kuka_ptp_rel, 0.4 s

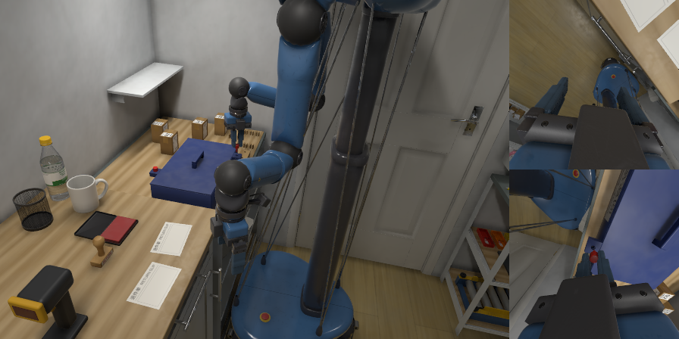R joints -34 -15 124 0 -109 -86, 294 -74 984, 0 0 -100, 87 50 0, 16. L joints 75 -6 119 0 -113 -40, 160 511 1000, 0 0 -100, 56 -83 0, 94. Torso joints 833. Base. Camera 11 1117 1639, 14 -83 -53, -98 -21 6

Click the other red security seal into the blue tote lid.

R: PTP_REL {A1 -0.22, A2 -0.55, A3 -3.24, A4 0.00, A5 3.79, A6 0.23}
R: GRIP(0.3)
